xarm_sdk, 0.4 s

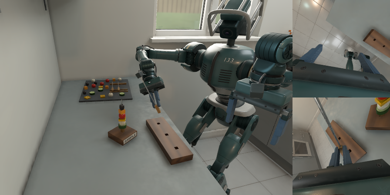R 494 -28 120, 24 71 -66, 63 -63 -45, 11. L 512 381 232, 0 0 -100, 0 -100 0, 110. Base. Camera 989 547 508, -55 -72 -42, -80 59 3
right.set_servo_cartesian([494.0, -28.4, 119.8, -146.0, -36.7, 23.0])
right.set_gripper_position(84)
left.set_servo_cartesian([512.4, 380.7, 232.3, -179.9, -0.1, 0.0])
left.set_gripper_position(850)
base.move(0.0, 0.0, 0.0)

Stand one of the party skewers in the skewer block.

right.set_servo_cartesian([521.3, 79.9, 110.7, -174.6, -50.1, 65.8])
right.set_gripper_position(0)
left.set_servo_cartesian([512.4, 380.7, 232.3, -180.0, -0.1, 0.0])
base.move(-0.1, 0.0, 0.0)
